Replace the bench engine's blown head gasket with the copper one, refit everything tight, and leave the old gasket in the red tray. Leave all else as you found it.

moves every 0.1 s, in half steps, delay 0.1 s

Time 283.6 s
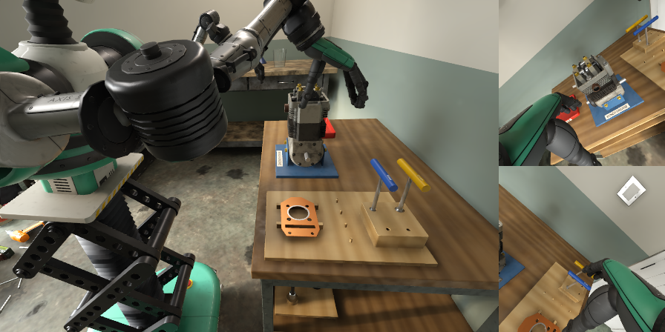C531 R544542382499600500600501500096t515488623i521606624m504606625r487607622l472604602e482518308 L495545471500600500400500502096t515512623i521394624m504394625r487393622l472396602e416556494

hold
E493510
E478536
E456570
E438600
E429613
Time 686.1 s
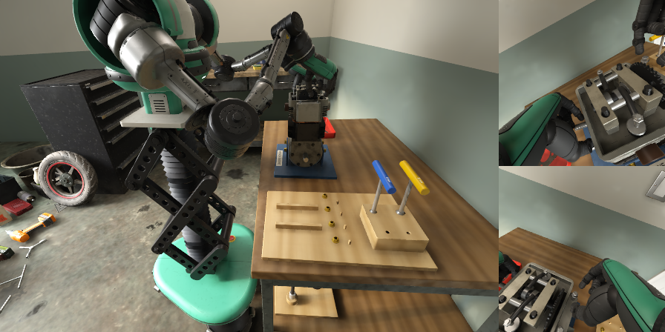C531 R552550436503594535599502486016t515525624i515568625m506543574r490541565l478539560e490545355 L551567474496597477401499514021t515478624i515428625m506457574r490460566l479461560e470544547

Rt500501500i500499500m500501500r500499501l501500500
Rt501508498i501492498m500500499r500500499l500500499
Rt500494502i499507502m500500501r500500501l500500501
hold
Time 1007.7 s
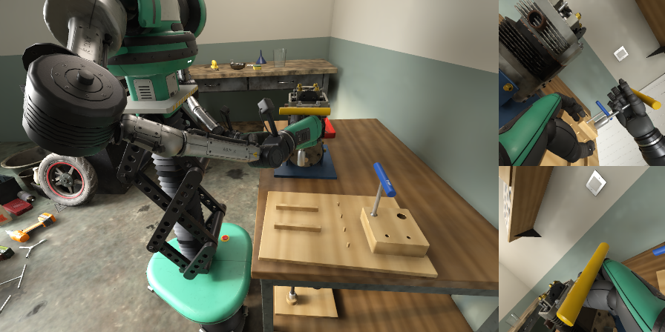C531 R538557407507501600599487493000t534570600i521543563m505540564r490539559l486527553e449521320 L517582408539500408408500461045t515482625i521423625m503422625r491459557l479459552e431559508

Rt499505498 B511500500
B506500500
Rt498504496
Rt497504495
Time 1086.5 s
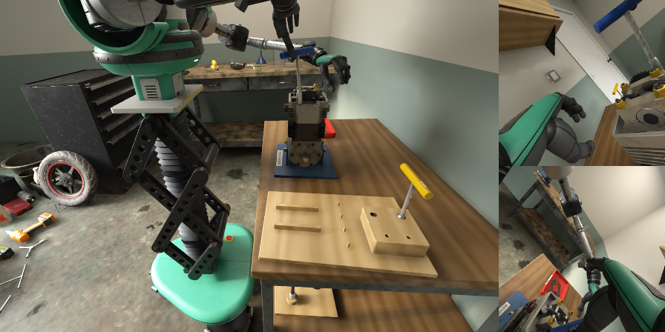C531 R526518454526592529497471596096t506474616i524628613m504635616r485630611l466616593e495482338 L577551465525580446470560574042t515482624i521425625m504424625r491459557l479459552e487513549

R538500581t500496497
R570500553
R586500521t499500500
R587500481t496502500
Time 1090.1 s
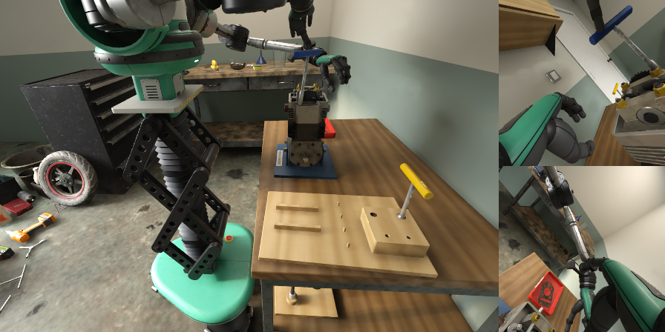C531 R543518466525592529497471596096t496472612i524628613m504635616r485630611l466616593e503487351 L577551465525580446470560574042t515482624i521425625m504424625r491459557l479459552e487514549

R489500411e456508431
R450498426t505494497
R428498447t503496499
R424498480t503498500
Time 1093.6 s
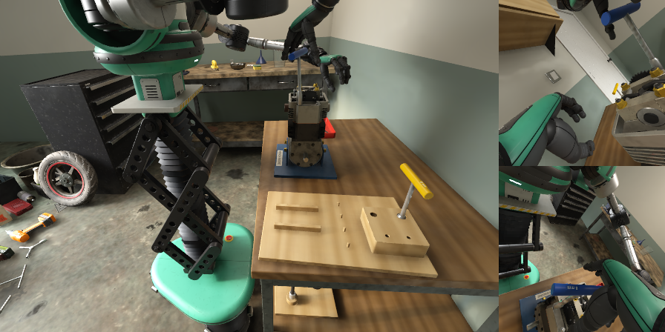C531 R537525439499600502445498584096t514489623i522607624m503616625r487612621l466616593e504488354 L577551465525580446470560574042t515482624i521425625m504424625r491459557l479459552e487514549

Rt499537505i502480505m498479504r496479505
Ri502479503m499479502r497479503
Rt500518500i500479501m500479500r500479501
Rt501511498i499479499m501479498r502480499
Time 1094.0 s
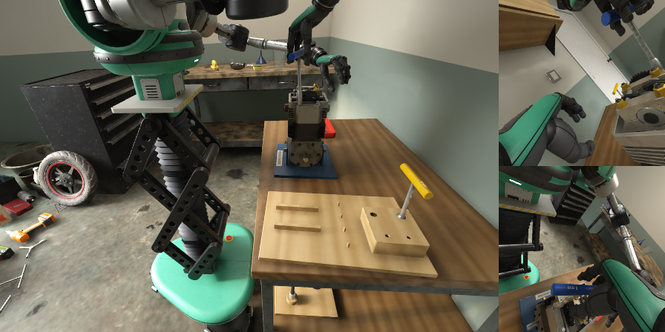C531 R537525439499600502445498584042t513525628i523575630m502588629r484584625l466616593e504488354 L577551465525580446470560574042t515482624i521425625m504424625r491459557l479459552e487514549

Rt502511497i499487499m501480497r503480497
Rt502509498m501481495r503481496
Rm501481493r503481494
Rt500504499i500499500m501482492r502482492
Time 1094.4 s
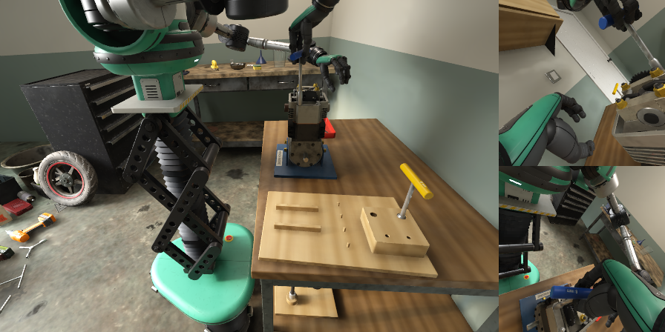C531 R537525439499600501445498584013t515534625i522562628m504562623r487560621l466616593e504488354 L577551465525580446470560574042t515482624i521425625m504424625r491459557l479459552e487514549

Rt500507497m501484493r502483491
Rt499506497m501487494r502484490
Rt498508496m501490495r502484490
R502496504498510502500t497512495m501488493r502485489
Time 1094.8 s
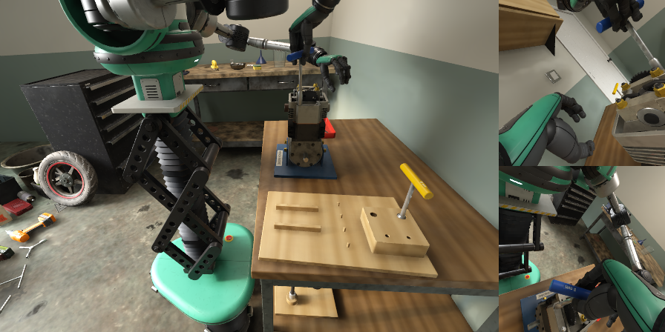C531 R537526439499600501445499584006t516532625i522561628m504546616r489547615l466616593e504488354 L577551465525580446470560574042t515482624i521425625m504424625r491459557l479459552e487514549

R509498509496522506500t497519493m501488491r502485489
R511496511497534508500
R509494507498544504500t498505501m500502500r500498497
R502492502500550500500m500505501r500498496e483486463
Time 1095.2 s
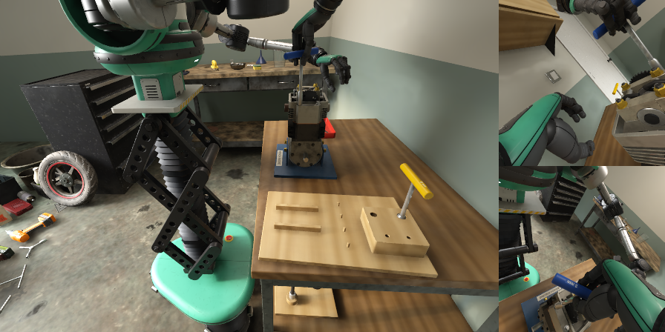C531 R538526440493600498459499591001t516534624i522561628m505541613r489543612l466616593e504488354 L577551465525580446470560574042t515482624i521425625m504424625r491459557l479459552e487514549

R500492500502552498500t498505500m500506500r501497495e479484458
R500492498502552498500r502493493e477484458
R500490500502552498500t499506499m500502500r502489490e477484462
R500492500502546498500t500507499m500497500r500486489e482482471
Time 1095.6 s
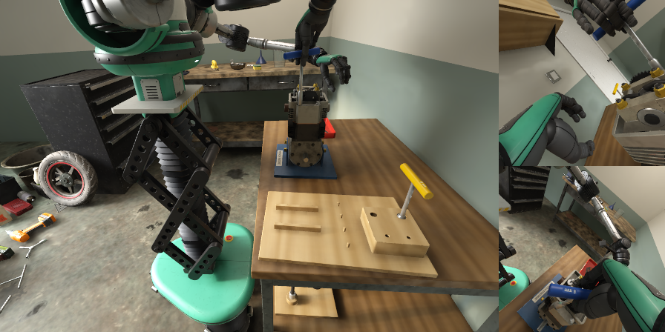C531 R538526440493600499493500600008t514531626i522561628m505547614r490547613l466616593e501485347 L577551465525580446470560574042t515482624i521425625m504424625r491459557l479459552e487514549

R500492500502536498500e484484477
R502492500502522498500t503509499m500495499r500494498
Rt504509499m500496499r501491496
R500492498t505509499m500495498r502488494
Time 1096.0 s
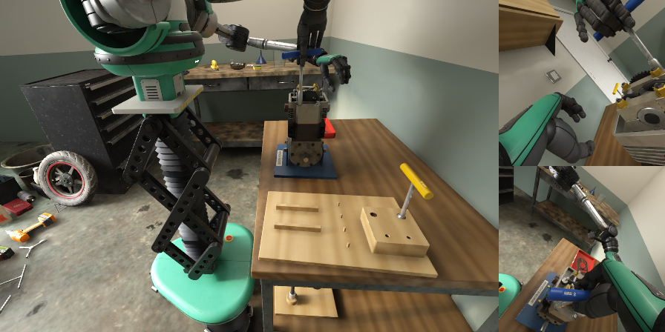C531 R539526440492600501514500599008t513530627i522561628m505544615r489547614l466616593e498483343 L577551465525580446470560574042t515482624i521425625m504424625r491459557l479459552e487514549

Rm501494497r503487491
Rt505509498m501494495r504486488
Rm501496495r503486488
hold
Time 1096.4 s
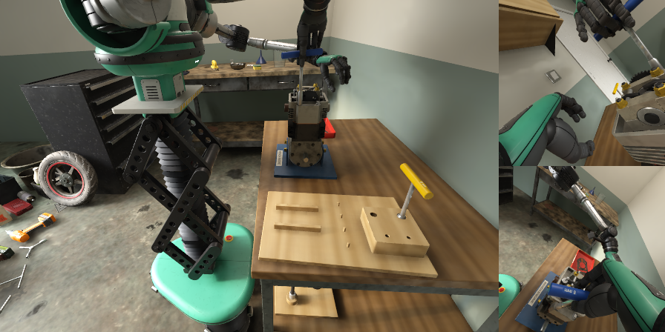C531 R538526440492600501513500599007t515529627i522561628m505541614r489543612l466616593e498483343 L577551465525580446470560574042t515482624i521425625m504424625r491459557l479459552e487514549

R502492502498512500500
R502494506496522502500
R502494506496534502500
R502494502498544502500
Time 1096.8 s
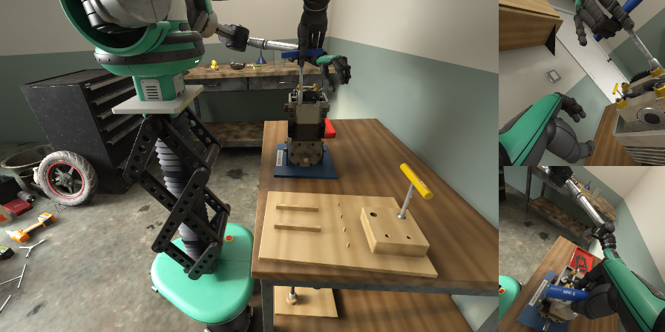C531 R539526441490599500525503597008t515528627i522561628m505541613r489542611l466616593e498481344 L577551465525580446470560574042t515482624i521425625m504424625r491459557l479459552e487514549

R502494498500546500500e487470487
R502494496500538498500
R500494498500522496500
R500494500500510498500
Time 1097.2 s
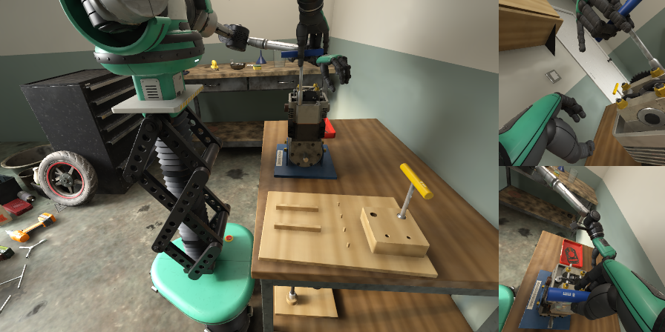C531 R539526441489599502547503588008t514527627i522561628m505540612r489542611l466616593e497477342 L577551465525580446470560574042t515482624i521425625m504424625r491459557l479459552e487514549

hold
R500494498500504498500
hold
hold
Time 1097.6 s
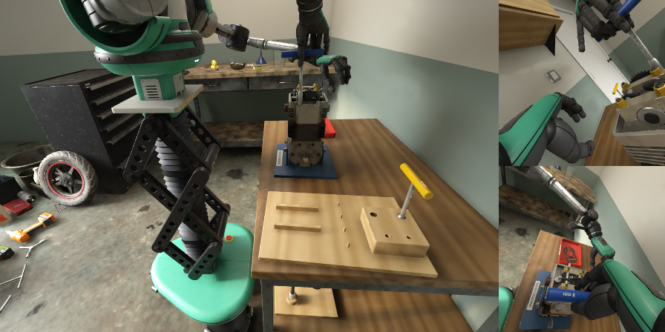C531 R539526441489599502547503588008t514527627i522561628m505540612r489542611l466616593e497477342 L577551465525580446470560574042t515482624i521425625m504424625r491459557l479459552e487514549

R502496500500512500500
R504498502500522504500
R504498500500534502500
R504498498498542500500
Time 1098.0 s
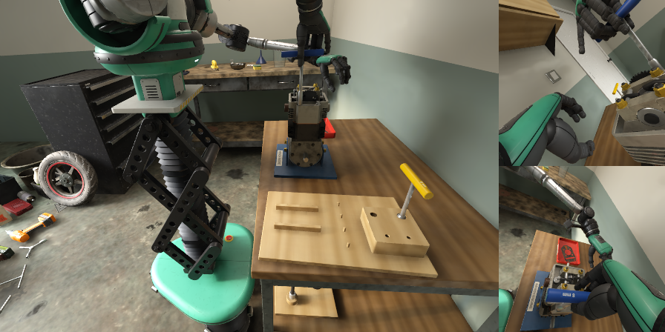C531 R540527441487599503554505584008t514527627i522561628m505540612r489541610l466616593e497477342 L577551465525580446470560574042t515482624i521425625m504424625r491459557l479459552e487514549

R502498496500540498500
R502498496500532498500t502512498m500504503r500501501
Rt502513498m499507505r500502501e496484500
Rm501509506r500501500
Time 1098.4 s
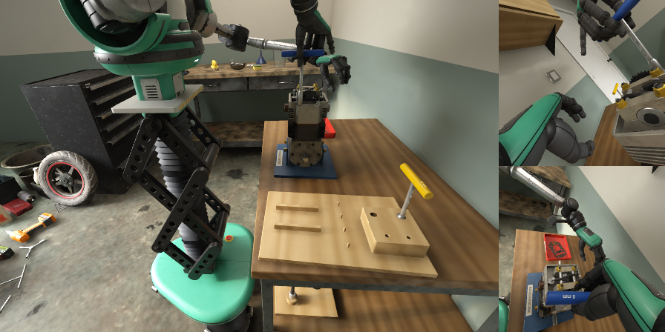C531 R540527441488599505572505570009t513527626i522561628m505542613r489545612l466616593e496474342 L577551465525580446470560574042t515482624i521425625m504424625r491459557l479459552e487514549

Rt503511499m501507504r500496496
R500498500500504500500t503508499m500499499r501490493
Rt504507500m499495497r502487491
hold
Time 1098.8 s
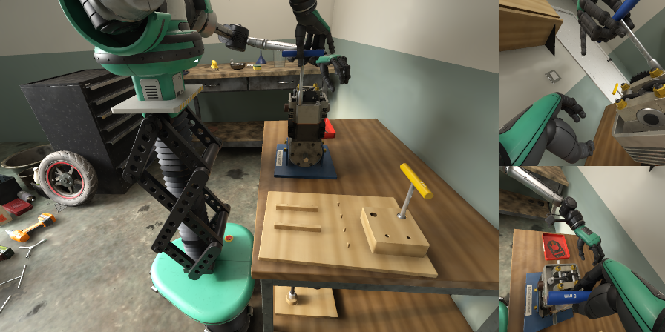C531 R540527441488599505572505569011t511527627i522561628m505546616r489545611l466616593e496473342 L577551465525580446470560574042t515482624i521425625m504424625r491459557l479459552e487514549

R502500498500508498500
R500500496500516498500m500497498r501497499
R500500496500526498500t507511499m500496497r501496499
R500500496500538500500t508511499m501496496r501493498
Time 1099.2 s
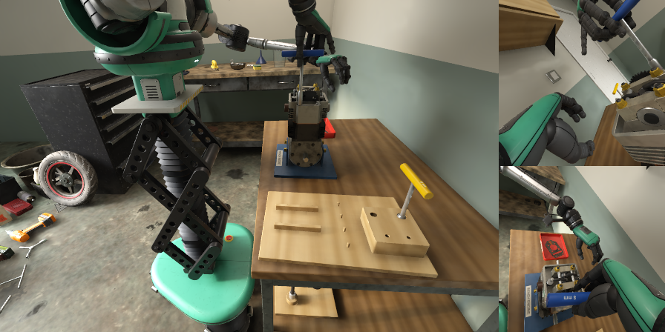C531 R540527441489599506577505563011t511525627i522561628m505543614r490547613l466616593e496472342 L577551465525580446470560574042t515482624i521425625m504424625r491459557l479459552e487514549

R500500496500540500500t510510500r500488494
R500500496500536500500t511510500m500499499r501487492
R500500498500524498500t511510499m500500501r502486489
R498500498500514498500
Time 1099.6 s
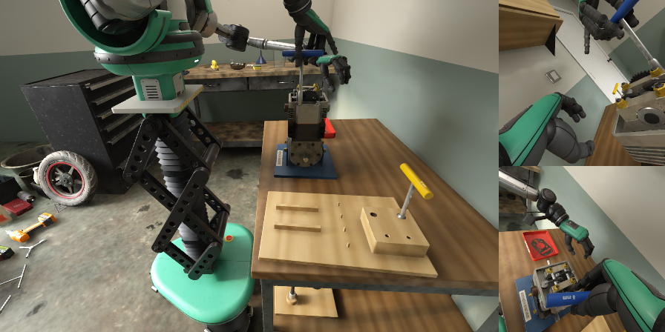C531 R540527441490599508588505546012t513524628i522561628m505542613r489545612l466616593e496470343 L577551465525580446470560574042t515482624i521425625m504424625r491459557l479459552e487514549

hold
Rt503511499m500502502r501497499
Rt501511499m500504502r501497499
R500498498500508498500r500496498
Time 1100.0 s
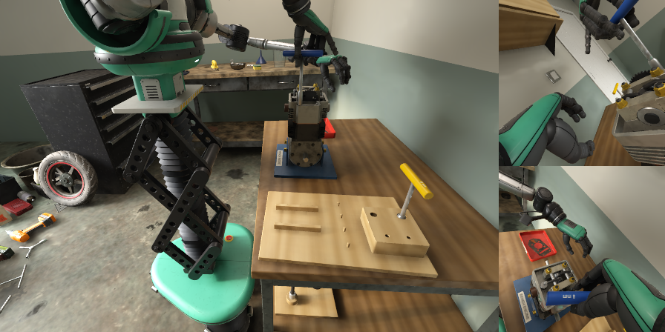C531 R540527440490599509589505545011t514526627i522561628m505543615r490545613l466616593e496470343 L577551465525580446470560574042t515482624i521425625m504424625r491459557l479459552e487514549

R502498500500516500500t499510499m500501500r499491495
R504500500502524502500t499509498m500499499r499488493e503488510
R504500498502530502500m500498499r500487491
R502500496500530500500
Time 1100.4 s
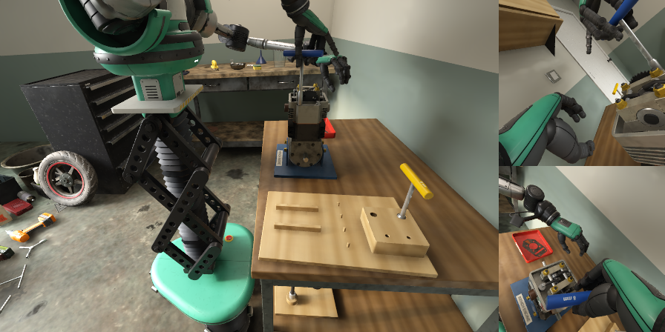C531 R541527440490599511594506534012t509525627i522561628m505544614r490545612l466616593e496469344 L577551465525580446470560574042t515482624i521425625m504424625r491459557l479459552e487514549

R500500496500522500500t507511499r500496497
Rt509511499m500498499r500494497
Rt512510499r500492495
Rt513509500m500497499r500487493
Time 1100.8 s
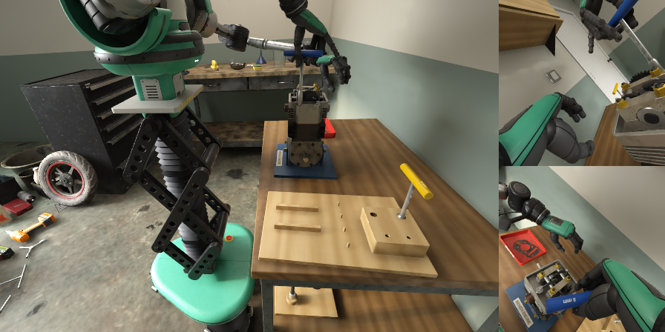C531 R541527440491599512596506527011t511525627i522561628m505543614r490546613l466616593e497468345 L577551465525580446470560574042t515482624i521425625m504424625r491459557l479459552e487514549

R500498498t514509500r500487492
Rt516482499i498509501m499517510r501515506
Rt518467496m500515509r502514506
Rt516461492i499513501m501516508r504517508
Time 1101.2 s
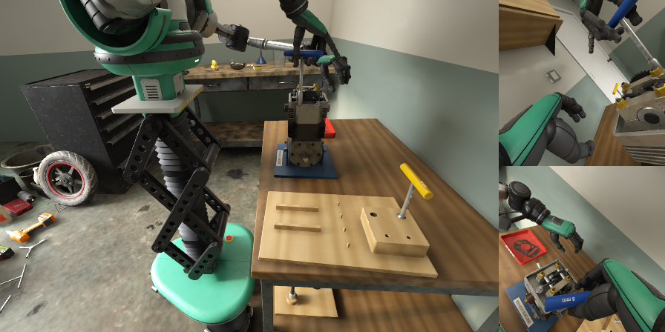C531 R541527440491599512596506526037t526508627i521566629m505554622r490555617l466616593e496468345 L577551465525580446470560574042t515482624i521425625m504424625r491459557l479459552e487514549

Rt502469492i500513500m501519507r503518505
Rt489481493i500513500m500520506r500519505
Rt486493497i500512499m499520504r497520503
Rt489499499i500512499m499521502r496520501
